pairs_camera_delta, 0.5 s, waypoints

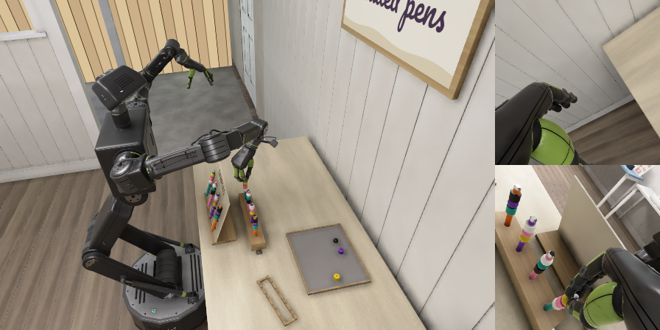R -9 56 1358, 5 80 60, -71 45 -54, 2, tips 14 37 124, 23 50 125, 6 57 126, -10 41 58, -21 41 53. L -241 -408 1654, 5 79 62, -96 21 -20, 96, tips 15 12 123, 21 -106 124, 4 -106 125, -13 -107 122, -28 -104 102. Base. Camera 1035, -5 -79 -62

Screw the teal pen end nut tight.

R: position x=+1 y=+1 z=-2 rotation rx=+2.4 ry=+49.0 rz=+36.6 grip=-2 thumb thumb_x=+2 thumb_y=+12 thumb_z=-4 index index_x=-1 index_y=-3 index_z=-2 middle middle_x=-1 middle_y=-12 middle_z=-6 ring ring_x=+0 ring_y=+2 ring_z=-2 little little_x=+0 little_y=+1 little_z=-2 | L: position x=+0 y=+0 z=+0 rotation rx=-0.1 ry=+0.4 rz=+0.3 thumb thumb_x=+0 thumb_y=+0 thumb_z=+0 | base forward=+0 left=+0 turn_left=+0.0
